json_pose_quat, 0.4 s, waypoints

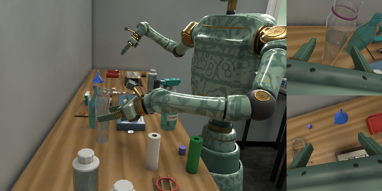R 291 -682 237, 54 -29 -79, -44 -90 3, 110. L 653 44 112, 65 -65 -39, -70 -71 1, 84. Base. Camera 899 742 427, -46 -83 -31, -88 47 7
{"right": {"position": [0.291, -0.682, 0.237], "rotation": [0.087, 0.922, -0.211, 0.312], "gripper": 0.110}, "left": {"position": [0.653, 0.044, 0.112], "rotation": [0.213, 0.773, -0.315, 0.508], "gripper": 0.084}, "base": [0.000, 0.000, 0.000]}

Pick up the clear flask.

{"right": {"position": [0.351, -0.750, 0.161], "rotation": [0.133, 0.873, -0.252, 0.396]}, "left": {"position": [0.671, 0.025, 0.106], "rotation": [0.211, 0.773, -0.315, 0.508]}, "base": [0.000, 0.000, 0.001]}
